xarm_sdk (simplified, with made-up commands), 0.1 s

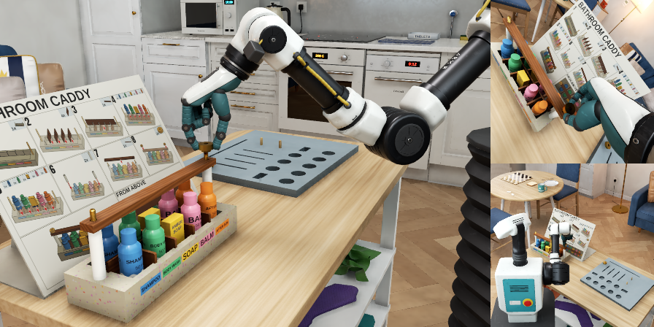R 633 -250 171, 0 2 -100, 98 -21 0, 12, tips 15 28 124, 16 64 126, 7 45 63, -11 43 56, -22 42 51. Base. Camera 772 625 429, -22 -92 -32, -97 24 -1
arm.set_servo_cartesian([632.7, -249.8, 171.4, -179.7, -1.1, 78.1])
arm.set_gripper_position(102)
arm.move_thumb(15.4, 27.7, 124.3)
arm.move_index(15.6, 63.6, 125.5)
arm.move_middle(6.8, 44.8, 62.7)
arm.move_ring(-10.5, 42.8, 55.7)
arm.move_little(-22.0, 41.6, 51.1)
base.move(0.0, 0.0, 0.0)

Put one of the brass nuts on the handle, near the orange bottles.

arm.set_servo_cartesian([632.1, -250.3, 166.4, -179.8, -1.1, 78.0])
arm.set_gripper_position(0)
arm.move_thumb(16.6, 39.6, 121.3)
arm.move_index(17.2, 52.0, 122.3)
arm.move_ring(-10.7, 43.0, 55.3)
arm.move_little(-21.5, 41.1, 51.6)
